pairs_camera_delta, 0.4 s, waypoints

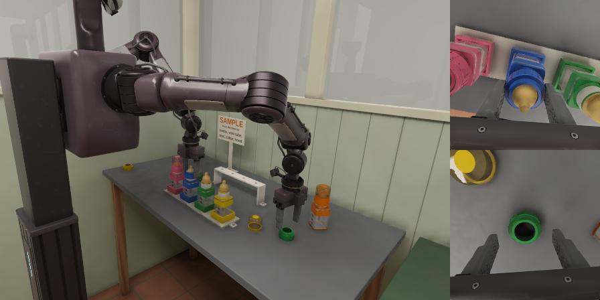R 208 237 882, -4 96 28, 82 -13 56, 70. L -140 95 1096, -4 96 27, 78 20 -59, 49. Base. Camera 518, 4 -96 -27

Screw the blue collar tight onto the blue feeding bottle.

R: position x=+0 y=+0 z=+1 rotation rx=-0.1 ry=+0.1 rz=+0.1 | L: position x=-1 y=+1 z=+1 rotation rx=-0.1 ry=+3.2 rz=+1.0 grip=+15 | base forward=+0 left=+0 turn_left=+0.0
